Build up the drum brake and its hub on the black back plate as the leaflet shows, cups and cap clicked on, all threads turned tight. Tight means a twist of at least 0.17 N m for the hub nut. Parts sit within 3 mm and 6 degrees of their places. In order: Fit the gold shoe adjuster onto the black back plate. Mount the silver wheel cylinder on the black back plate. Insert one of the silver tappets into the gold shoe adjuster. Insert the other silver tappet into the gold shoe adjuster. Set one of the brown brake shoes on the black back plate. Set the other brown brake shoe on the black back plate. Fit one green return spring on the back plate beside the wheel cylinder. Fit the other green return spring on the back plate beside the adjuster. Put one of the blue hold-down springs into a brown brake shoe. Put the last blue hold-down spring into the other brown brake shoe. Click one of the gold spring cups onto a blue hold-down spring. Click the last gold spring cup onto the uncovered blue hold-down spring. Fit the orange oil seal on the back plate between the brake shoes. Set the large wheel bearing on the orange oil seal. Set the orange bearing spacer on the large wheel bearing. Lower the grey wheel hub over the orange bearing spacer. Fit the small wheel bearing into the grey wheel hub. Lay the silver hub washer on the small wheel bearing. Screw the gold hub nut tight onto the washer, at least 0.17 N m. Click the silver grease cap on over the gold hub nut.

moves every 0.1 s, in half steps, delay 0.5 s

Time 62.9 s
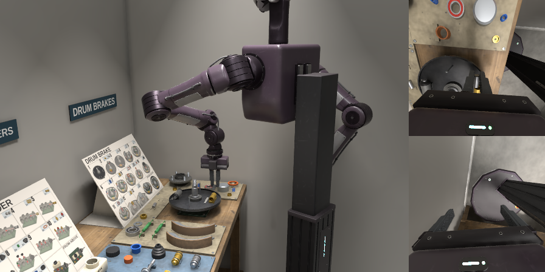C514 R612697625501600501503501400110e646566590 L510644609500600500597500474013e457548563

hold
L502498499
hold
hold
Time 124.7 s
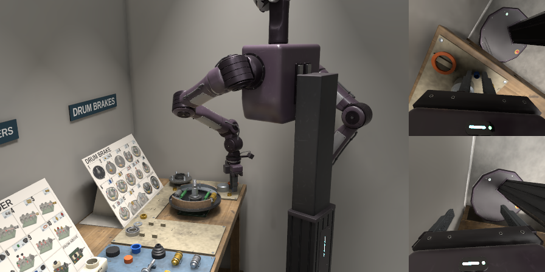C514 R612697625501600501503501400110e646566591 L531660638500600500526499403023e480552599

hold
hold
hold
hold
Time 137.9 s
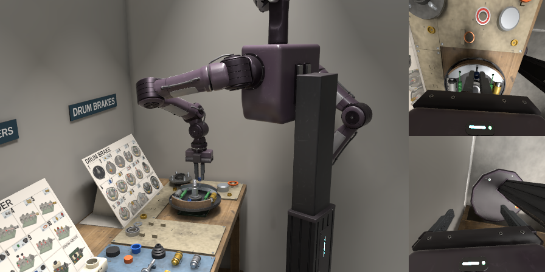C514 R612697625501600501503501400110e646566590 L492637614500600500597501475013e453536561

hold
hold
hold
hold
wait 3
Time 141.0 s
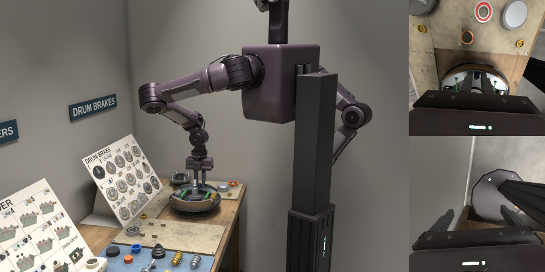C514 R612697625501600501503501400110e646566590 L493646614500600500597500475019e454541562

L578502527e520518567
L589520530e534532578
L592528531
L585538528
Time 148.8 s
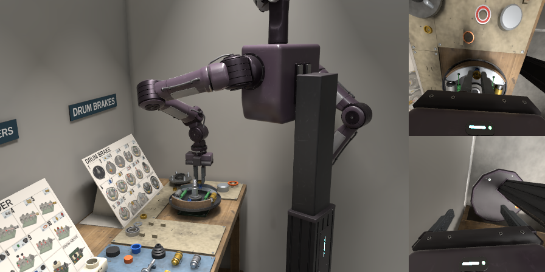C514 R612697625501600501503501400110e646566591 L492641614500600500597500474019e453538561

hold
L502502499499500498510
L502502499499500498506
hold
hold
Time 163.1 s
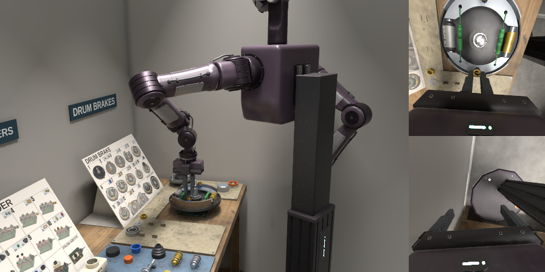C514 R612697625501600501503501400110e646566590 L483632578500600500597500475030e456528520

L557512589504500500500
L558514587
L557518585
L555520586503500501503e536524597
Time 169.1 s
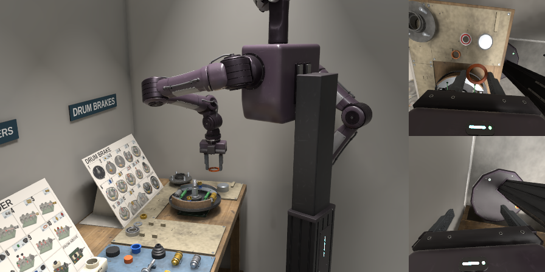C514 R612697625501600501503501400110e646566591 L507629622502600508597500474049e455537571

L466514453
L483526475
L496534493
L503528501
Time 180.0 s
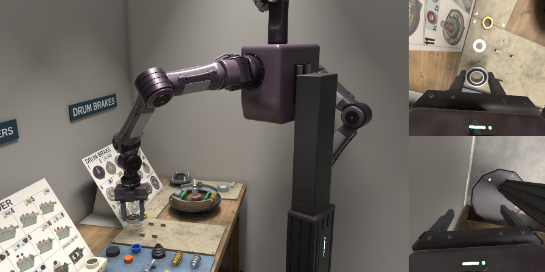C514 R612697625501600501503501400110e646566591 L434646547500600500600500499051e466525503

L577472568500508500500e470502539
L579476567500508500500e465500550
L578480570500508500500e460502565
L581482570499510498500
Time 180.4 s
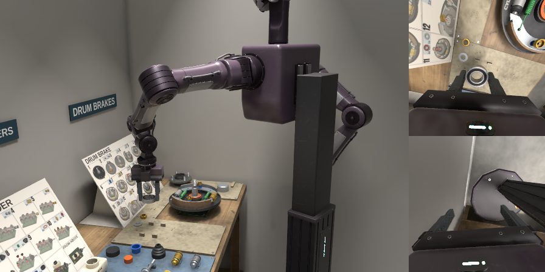C514 R612697625501600501503501400110e646566591 L448634560500600500600500492051e467524501

L578486570499510498500
L575492564500510500500
L560498552502508499500
L544504537502506499500
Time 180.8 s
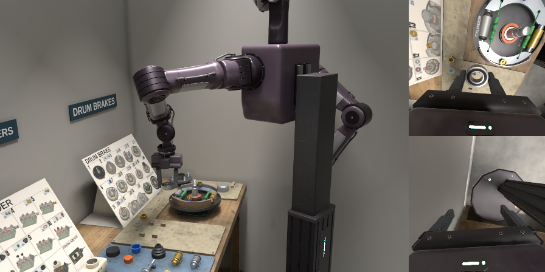C514 R612697625501600501503501400110e646566591 L465628575499600500599501486051e461524510

L526508519500504500500e492508537
L510510505500504500500e497502518
Le500500504
hold
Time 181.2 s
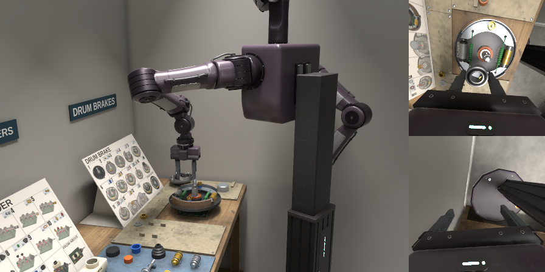C514 R612697625501600501503501400110e646566591 L481626590500600499598500479051e453527530

hold
hold
hold
hold
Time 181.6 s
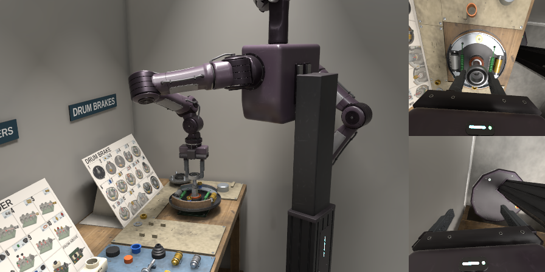C514 R612697625501600501503501400110e646566591 L487627595500600500597500475051e451529539

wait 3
L502516499501500502500
L503536501
L503540501
L502538499
L502534499
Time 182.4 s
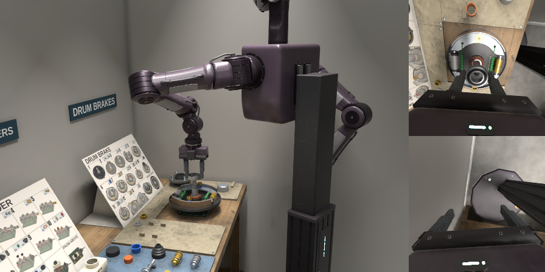C514 R612697625501600501503501400110e646566591 L487628595500600500597500475051e451529539

L502530499
L502532499
L503536501e500512512
L503528501
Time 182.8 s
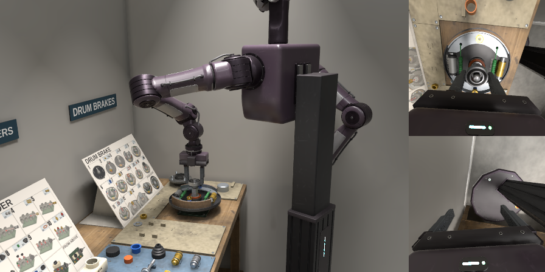C514 R612697625501600501503501400110e646566591 L487635595500600500597500474051e452532540

L500516500
L502506499
hold
hold
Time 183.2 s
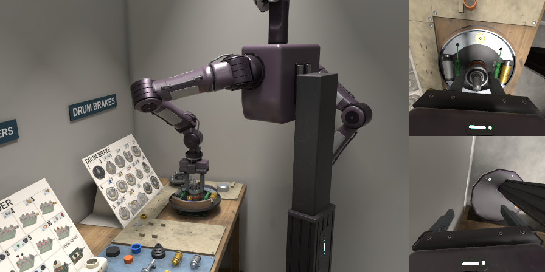C514 R612697625501600501503501400110e646566591 L487644595500600500597500475051e452537542

hold
L502502499500498500510
L502502499500498500508
L502502499501500502500
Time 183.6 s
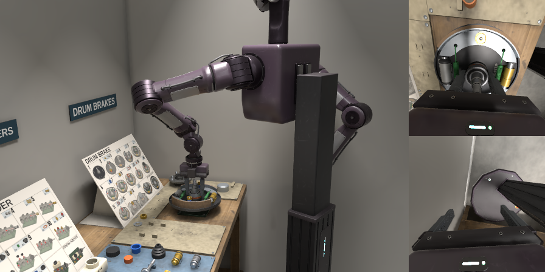C514 R612697625501600501503501400110e646566591 L487646595500600500597500474051e452537542

hold
hold
hold
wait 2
L502478499
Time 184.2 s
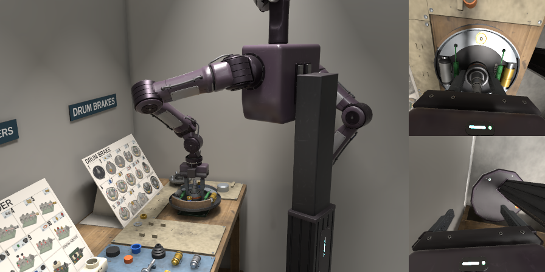C514 R612697625501600501503501400110e646566591 L487646595500600500597501475059e452538542

L502456499
L503438501
L503428501500500500497
L502430503
L502438511e495468508
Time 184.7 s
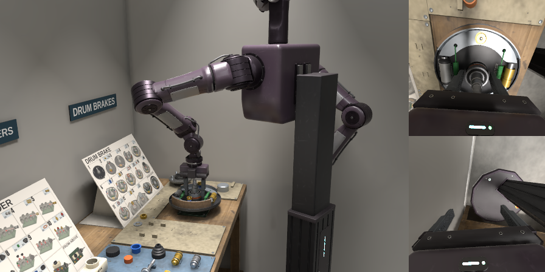C514 R612697625501600501503501400110e646566591 L487647595499600500597501475059e452538542

L503464540
L507494569500500500491
L509518588
L507530596
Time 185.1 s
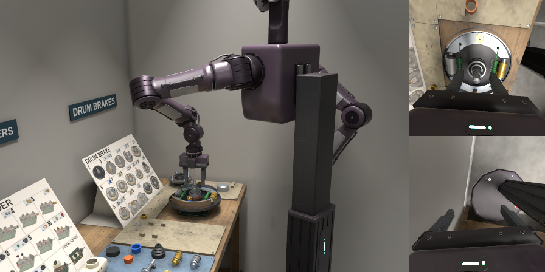C514 R612697625501600501503501400110e646566591 L487632595499600501597501475059e452531538

L508540594
L509546591500500500500
L509556579e529532581
L507562569e531530570
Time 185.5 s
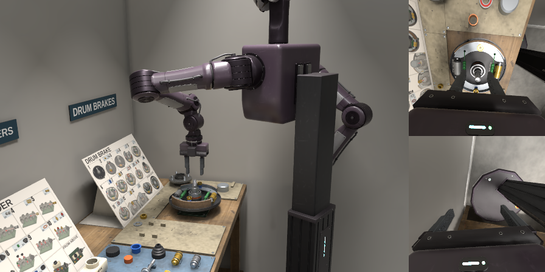C514 R612697625501600501503501400110e646566591 L488627606500600501597501475047e451530552

L504558545
L502548522
L500532504
L501516497
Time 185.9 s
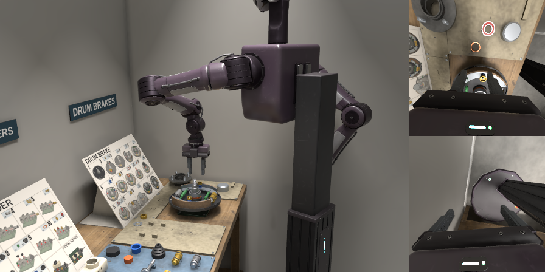C514 R612697625501600501503501400110e646566591 L489635625500600500597500475047e454536568

L501506497
hold
hold
hold
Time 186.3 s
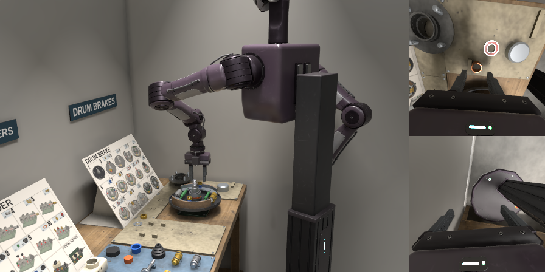C514 R612697625501600501503501400110e646566591 L490649636500600500597500475047e460543580

hold
hold
L499498498
hold
hold
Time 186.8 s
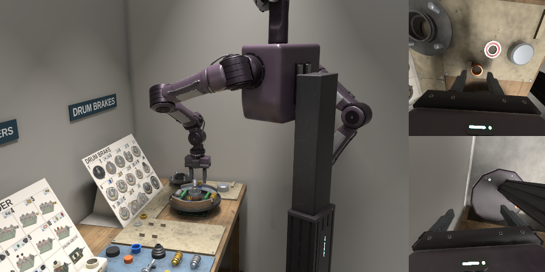C514 R612697625501600501503501400110e646566591 L490650636500600500597500475047e461544579

L501500497
hold
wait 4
L503514498
L503530498
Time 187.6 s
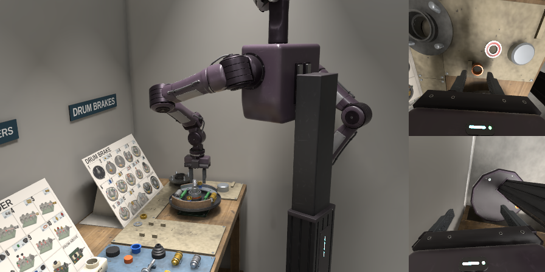C514 R612697625501600501503501400110e646566591 L490650636500600500597500475047e460543579

L503534498
L502530499
L502522499
L502512499
L501504497
hold
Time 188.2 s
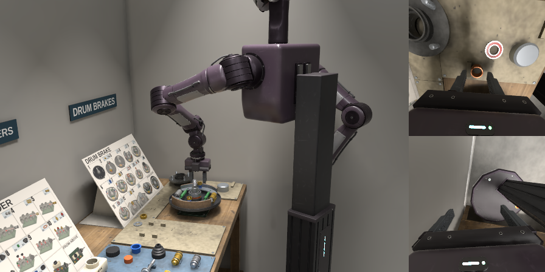C514 R612697625501600501503501400110e646566591 L490655636500600500597500475047e461545580

hold
L502498499500500500474
hold
hold
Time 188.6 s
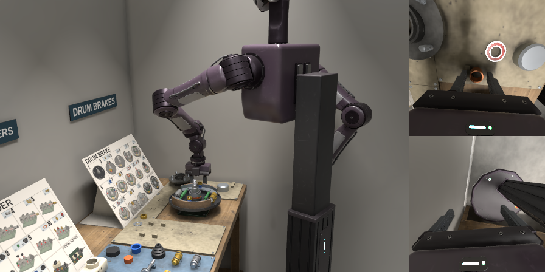C514 R612697625501600501503501400110e646566591 L490659636500600500597500475047e463548580

hold
hold
hold
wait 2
L499482498
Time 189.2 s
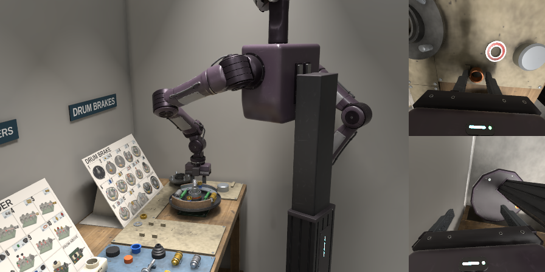C514 R612697625501600501503501400110e646566591 L490659636500600500597500475031e463548580

L501460497
L500436493e480464491
L500418484e475454482
L500416465e471454464
L500422446e471456452
L497434429
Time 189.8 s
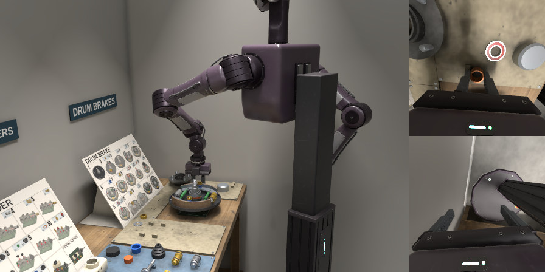C514 R612697625501600501503501400110e646566591 L490658636500600500597500475031e463548580

L496444420
L494454414
L495460412
L495470412
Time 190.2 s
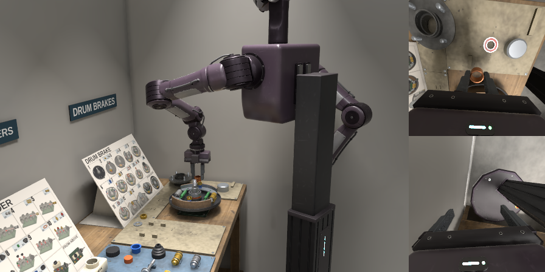C514 R612697625501600501503501400110e646566591 L490639630499600500597501475031e455536572

L497480415
L498494436
L498506459
L501512478
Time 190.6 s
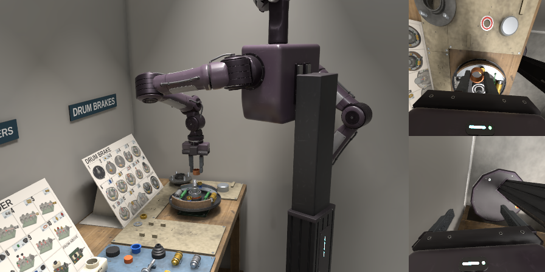C514 R612697625501600501503501400110e646566590 L489628615500600501597500475031e451531559

L503512493
hold
hold
hold
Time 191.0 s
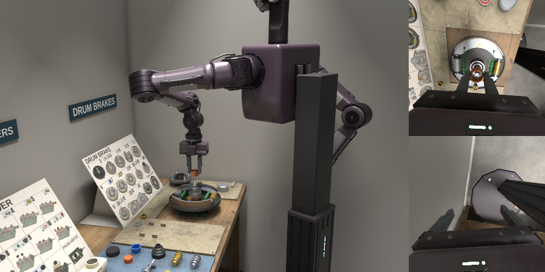C514 R612697625501600501503501400110e646566591 L487624598500600501597501475031e451528540

hold
hold
hold
L501500502
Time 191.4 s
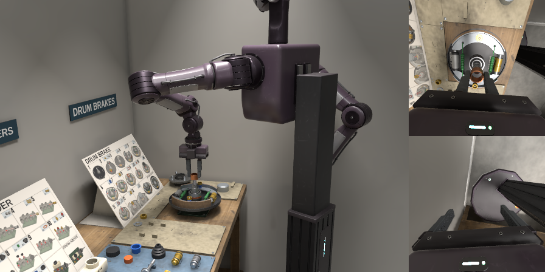C514 R612697625501600501503501400110e646566591 L487626595500600500597500475031e451529537

hold
hold
L504498500
hold
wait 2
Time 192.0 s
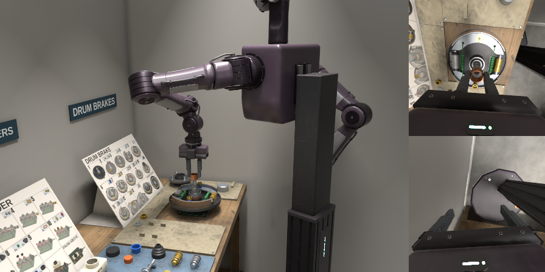C514 R612697625501600501503501400110e646566591 L487626595500600500597500475031e451529538

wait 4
L502512499
L499526498
L499534498e500508507
L502538499
L503530501
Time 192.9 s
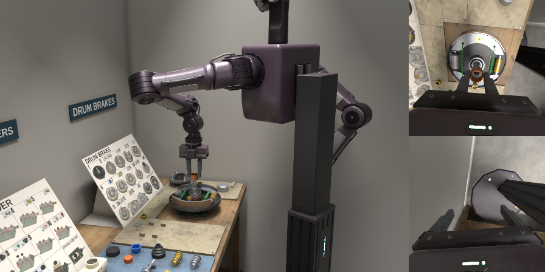C514 R612697625501600501503501400110e646566591 L487626595500600500597500475031e451529538

L504522500
L503520498
L502522499
L502520499
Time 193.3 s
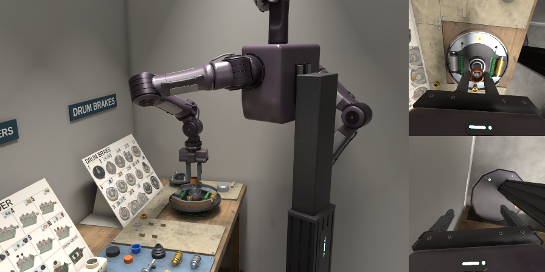C514 R612697625501600501503501400110e646566591 L487633595500600500597500475031e452532540

L502512499
hold
L502502499
hold
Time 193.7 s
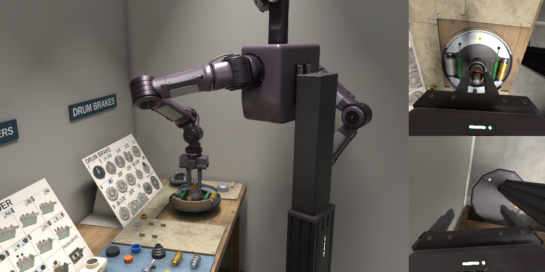C514 R612697625501600501503501400110e646566591 L487638595500600500597500475031e452534540

hold
L502502499499500498510
L502502499499500498508
hold
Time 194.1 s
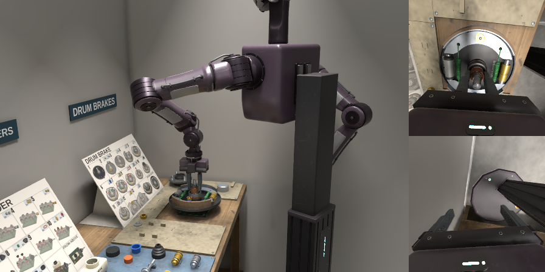C514 R612697625501600501503501400110e646566591 L487641595499600500597501475031e452535541

hold
hold
hold
hold
hold
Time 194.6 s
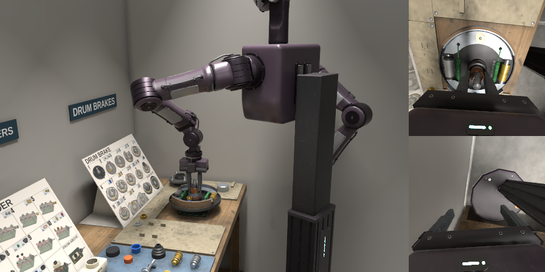C514 R612697625501600501503501400110e646566591 L487641595500600500597500475031e452535541

hold
hold
L501476502
L501452502
L502436499
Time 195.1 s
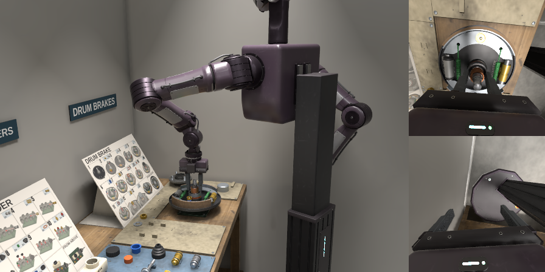C514 R612697625501600501503501400110e646566591 L487641595500600500597500475039e452535541

L500432504500500500516
L494448532e493474523
L485470561500500500525
L479490588
L474502603500500500529
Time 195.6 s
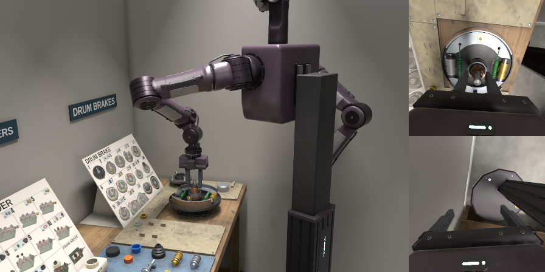C514 R612697625501600501503501400110e646566591 L487636595500600500597500475039e452533540

L473510606
L474514603e512506589
L476516602e519502592
L473516601e524510586
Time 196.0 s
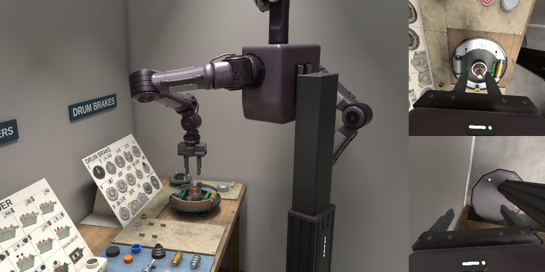C514 R612697625501600501503501400110e646566590 L485625602500600500597500475039e451528544

L473520601e533516588
L473526601
L474532598501500502500
L475538590
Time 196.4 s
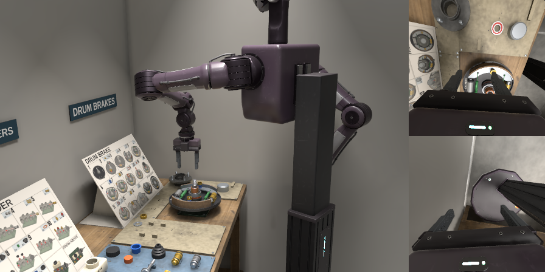C514 R612697625501600501503501400110e646566591 L478628628501600500597499475068e453530568

L481540568
L487540541
L492530517
L497518502
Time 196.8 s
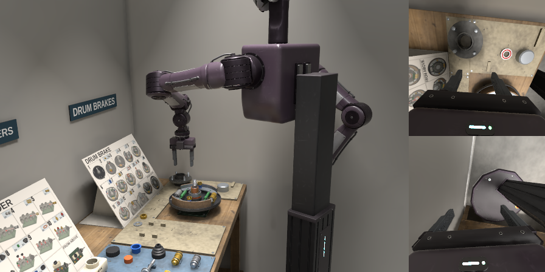C514 R612697625501600501503501400110e646566591 L473632648501600500597499475068e459532583

L498508497
hold
hold
hold
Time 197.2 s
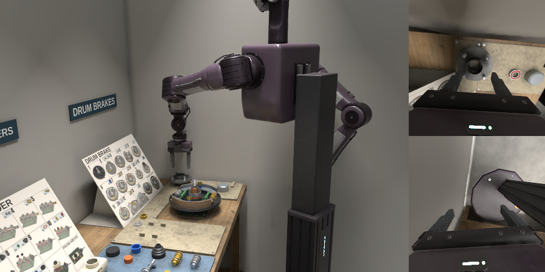C514 R612697625501600501503501400110e646566591 L469641664501600499597499474068e472538598

hold
hold
L500498496
hold
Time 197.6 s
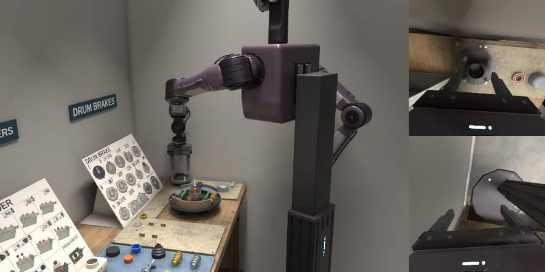C514 R612697625501600501503501400110e646566591 L468644665500600500597500475068e473540600

L500498496
hold
hold
hold
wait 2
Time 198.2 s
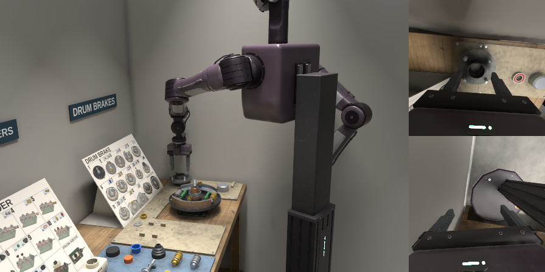C514 R612697625501600501503501400110e646566591 L468644665500600500597500475068e473540599

L502514496
L502530496
L501534497
L500530500
L502522499
L501512497
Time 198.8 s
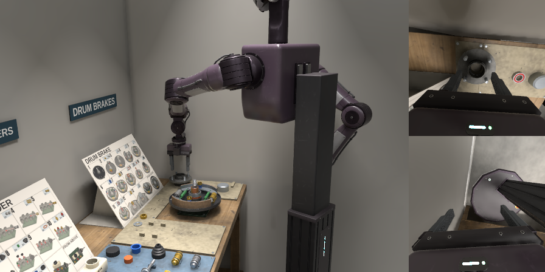C514 R612697625501600501503501400110e646566591 L468644665500600500597500475068e473540599

L501504497
hold
hold
L501498497500500500477
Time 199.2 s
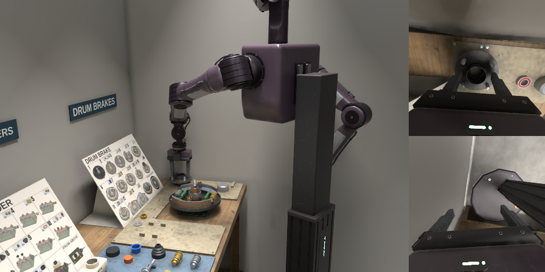C514 R612697625501600501503501400110e646566591 L468651665500600500597500475068e477544601

hold
hold
hold
hold
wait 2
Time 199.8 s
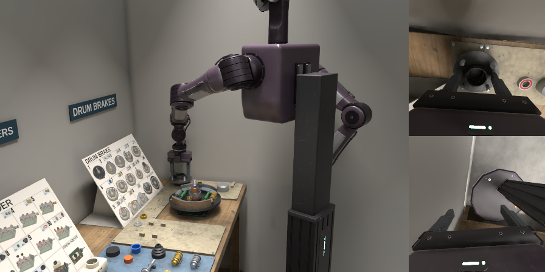C514 R612697625501600501503501400110e646566591 L468653665500600500597500475068e478545602

hold
L502478496
L503456493
L502428485e453452473
L509408464
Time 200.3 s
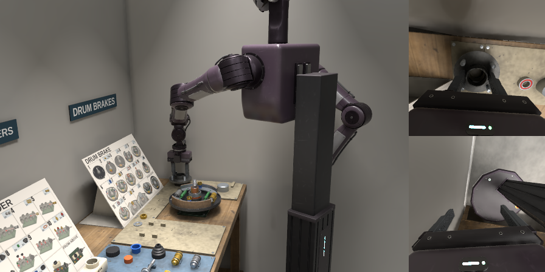C514 R612697625501600501503501400110e646566591 L468653665500600500597500475055e478545602

L516412441
L521428424
L526446412
L525454410
